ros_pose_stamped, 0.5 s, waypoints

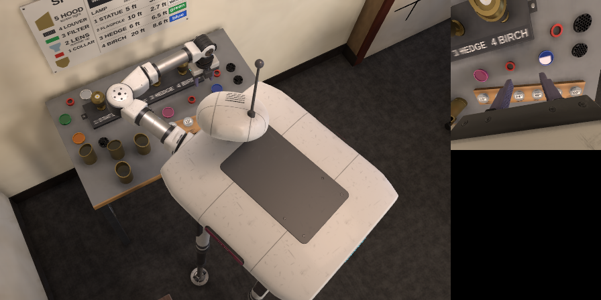R 558 -288 129, 0 1 -100, -31 -95 -1, 55. Base. Camera -163 439 1719, 25 -32 -91, -72 -69 5
pose: {position: {x: 0.5581, y: -0.2879, z: 0.1285}, orientation: {x: -0.988, y: 0.155, z: 0.001, w: 0.003}}
gripper: {position: 0.0548}
base: {forward: 0.0000, left: 0.0000, turn_left: 0.000}

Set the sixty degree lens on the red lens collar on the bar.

pose: {position: {x: 0.3867, y: -0.3869, z: 0.0759}, orientation: {x: -0.987, y: 0.164, z: 0.003, w: 0.003}}
base: {forward: 0.0001, left: 0.0000, turn_left: 0.000}
